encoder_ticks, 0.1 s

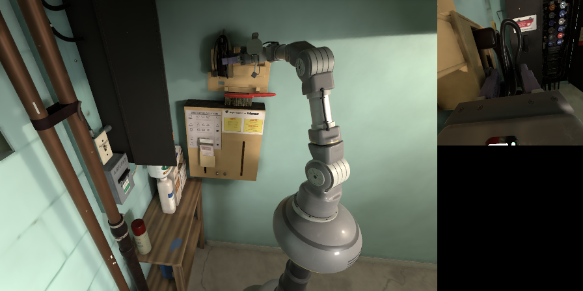R joints 8 21 -21 82 -89 -72 79, 642 -39 1736, 70 69 -16, -71 71 -3, 46. Torso joints 485. Camera -199 672 1973, 65 -52 -55, -62 -78 0
2134,2283,1805,2978,1039,1225,2952,46,485

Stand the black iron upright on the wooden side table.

2122,2295,1812,2967,1045,1245,2952,46,485
